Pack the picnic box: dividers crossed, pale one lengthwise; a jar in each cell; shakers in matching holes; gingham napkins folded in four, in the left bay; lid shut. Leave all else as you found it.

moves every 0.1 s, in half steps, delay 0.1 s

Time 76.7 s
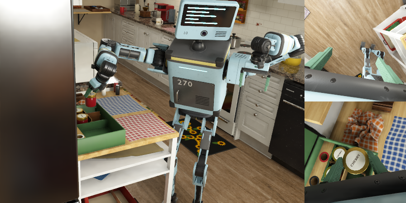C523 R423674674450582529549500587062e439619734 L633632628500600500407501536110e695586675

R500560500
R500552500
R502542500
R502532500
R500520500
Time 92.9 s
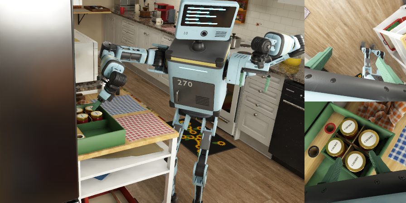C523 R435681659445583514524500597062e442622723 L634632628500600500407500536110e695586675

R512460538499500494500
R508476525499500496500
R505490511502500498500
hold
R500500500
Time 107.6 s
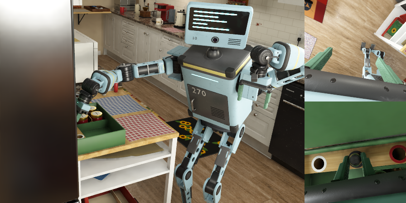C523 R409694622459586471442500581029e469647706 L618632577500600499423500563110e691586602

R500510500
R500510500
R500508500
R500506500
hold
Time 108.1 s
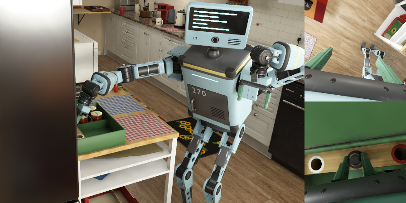C523 R409696622459586471442500581029e470649706 L618632577500600499423500563110e691586602

hold
R500504500500500500513
hold
hold
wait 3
R500492500
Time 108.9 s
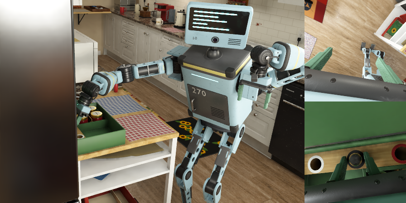C523 R409697622459586471442500581042e470649706 L618632577500600499423500563110e691586602

R502482502
R505464503
R508448507
R514434519
R520432535
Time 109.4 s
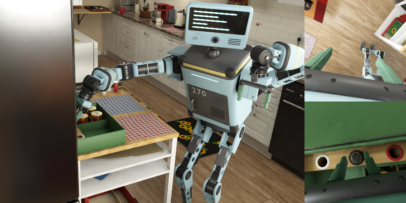C523 R410688624459586471442500581042e469646708 L618632577500600499423500563110e691586602

R519450547500510500500
R518474555500520498500
R523490569500526498500
R527496584500528500503
R528498592500528500500
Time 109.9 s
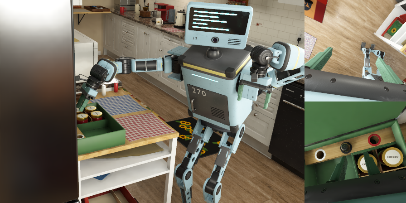C523 R416678639455586477455500589042e465642722 L618632577500600500423500563110e691586602

R531498594502526498500
R531498594502526498500
R531498594500528500500
R530498592500528500500
R531498594502526498500
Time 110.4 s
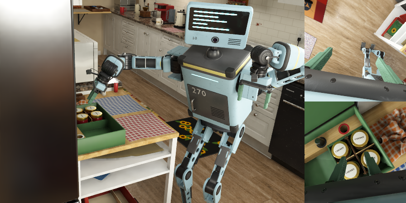C523 R425677665450586489479500598045e466642744 L618632577500600500423500563110e691586602

R529498594502526498500
R529498594500528500500
R531498594500528500500
R533498593502526498500
R529502594502526498500
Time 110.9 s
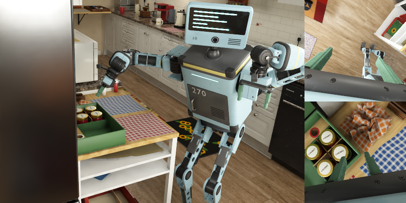C523 R434676690449586501504501600045e471639763 L618632577500600500423500563110e691586602

R525506595500526500500
R521510594500524500500
R517512595502522498500
R515516595502520498500
R515518595500520500500e558480567
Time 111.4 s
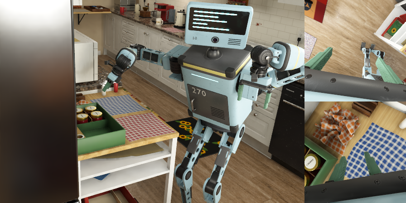C523 R440679716452587513526500596045e482634782 L618632577500600500423500563110e691586602

R515516595500520500500e561484562
R514516593500520500500e561484556
R514518593500520500500e564482551
R515518595500518500500e570478548
R517516595502518498500e569482544
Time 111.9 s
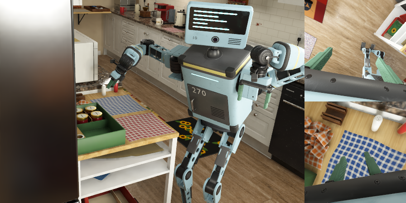C523 R444684742455586522544501590045e499629799 L618632577500600500423500563110e691586602

R515516595500520498500e567484536
R514516593500520500500e566484533
R514516593500520500500e566486529
R515516595500520500500e562488523
R516518591500520500500e557490518
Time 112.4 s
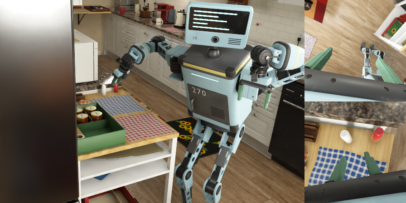C523 R448688765459587529558500581045e518624809 L618632577500600499423500563110e691586602

R513514577500516500500e548494514
R511510561502512500500e535496509
R507506541502508500500
R503504524500506500500
R502502510
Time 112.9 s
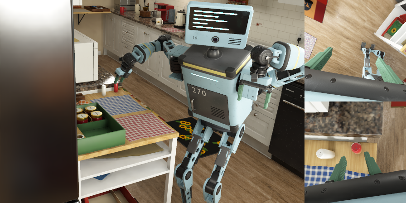C523 R452691785464587534569500572045e530623812 L618632577500600499423500563110e691586602

hold
R500500500
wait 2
R497504503
R493508506
R488512511
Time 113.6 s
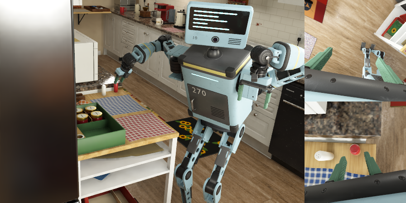C523 R452692786464587535570500572045e530622812 L618632577500600499423500563110e691586602

R485518516
R483520516
R483518516
R487514513
R492508508e498510500
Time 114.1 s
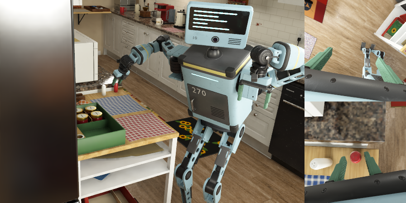C523 R448697790464587535570500572045e528623812 L618632577500600499423500563110e691586602

R497504503
hold
hold
hold
R500500500500500500460
R500500500500500500460
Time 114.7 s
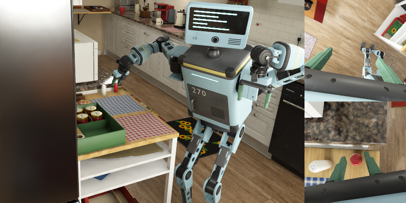C523 R447697791464587535570500572045e528624812 L618632577500600499423500563110e691586602

R500500500500500500463
hold
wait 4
R502494498
R503486495
R505472495
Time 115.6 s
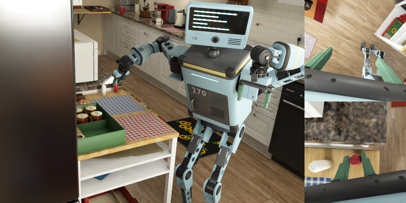C523 R447697790464587535570500572029e528624812 L618632577500600499423500563110e691586602

R507458492
R510444488e513490501
R508432480e508492500
R507430466e495490497
R503436450e480492494
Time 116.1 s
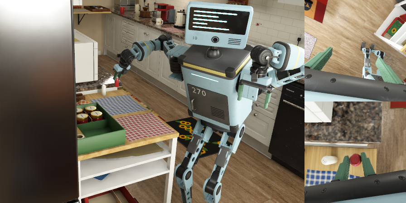C523 R449686788464587535570500572029e530622812 L618632577500600499423500563110e691586602

R496456435502490500500
R490480424500480500500
R484490418500478500500
R483494412500480500500e438512479
R484494407500482500500e431518474
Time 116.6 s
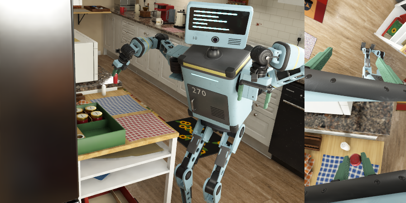C523 R447674769460587531561500579029e521620809 L618632577500600499423501563110e691586602

R484494407500480500500e430518468
R484494407500480500500e431516466
R484496407500480500500e429518458
R484494409500482500500e431524456
R484494409498482500500
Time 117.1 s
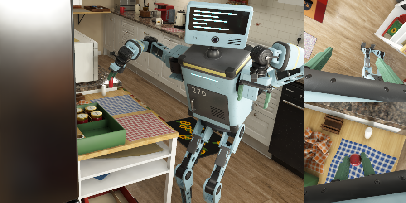C523 R443672746456587524547500588029e502625800 L618632577500600499423501563110e691586602

R484494407498480500500
R484494407500480502500
R484494407500480502500
R482496408500480500500
R476496411500480500500
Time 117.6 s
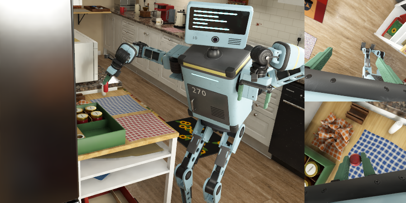C523 R438671721452586515530500595029e484632785 L618632577500600499423501563110e691586602

R469498413500478500500
R459498417500476500500
R452500420500474500500
R448500423498474502500
R446500424498474502500e477508440
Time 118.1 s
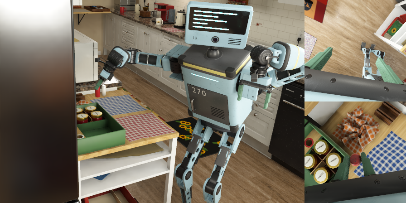C523 R428670695451587504507499600029e472639766 L618632577500600499423501563110e691586602

R446500422500474502500
R446500422500474500500
R448500423498474500500
R446502424498474502500
R446502424498474502500
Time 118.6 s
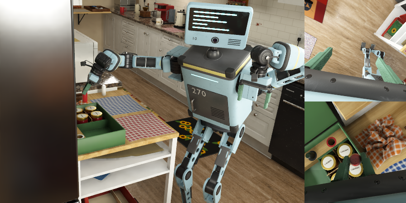C523 R413671674451587492483500598029e466642748 L618632577500600499423501563110e691587602

R449502425500474500500
R457502436500474500500
R464506447498474502500
R465518450498482502500
R467532454
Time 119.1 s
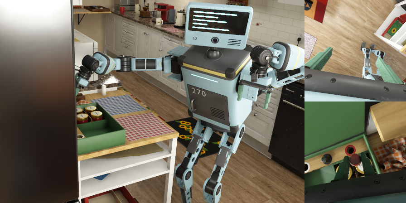C523 R400672655455587480459500591029e465642730 L618632577500600499423501563110e691587602

R478540464
R487540478
R494530491
R497518497
R498508498
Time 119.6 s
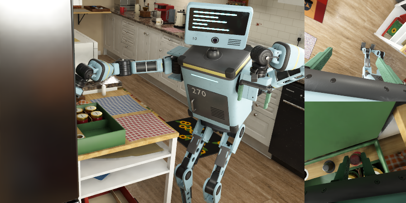C523 R395681647455587478456500590029e466645720 L618632577500600499423501563110e691587602

hold
R500500500
hold
hold
R500502500
R500504498
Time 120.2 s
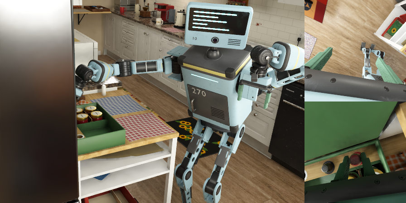C523 R395682646455587478456500590029e466645719 L618632577500600499423500563110e691587602

R498506498
R498510500
R500512500
R500510500
R500510500
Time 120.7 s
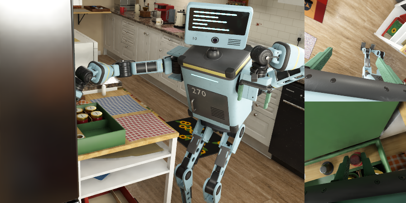C523 R394685646455587478456500590029e466646719 L618632577500600499423500563110e691587602

R500510500
R500510500
R500510500
R500510500
R500510500
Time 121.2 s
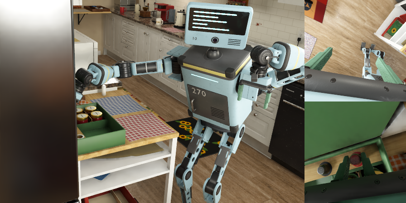C523 R394688646455587478456500590029e466647719 L618632577500600499423500563110e691587602

R502510500
R502510500
R500510500
R498510500
R500510500
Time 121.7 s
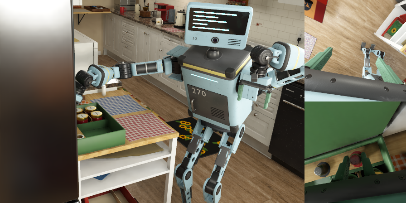C523 R394691646455587478456500590029e466649719 L618632577500600499423500563110e691587602

R500510500
R500510500
R500510500
R500510500
R500510500
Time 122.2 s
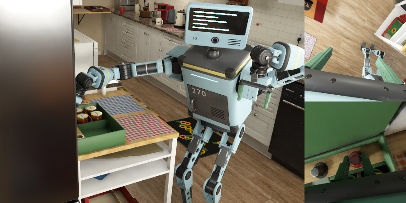C523 R394693646455587478456500590029e466650719 L618632577500600499423500563110e691587602

R500512500
R500510500
R500508500
R500506500
hold
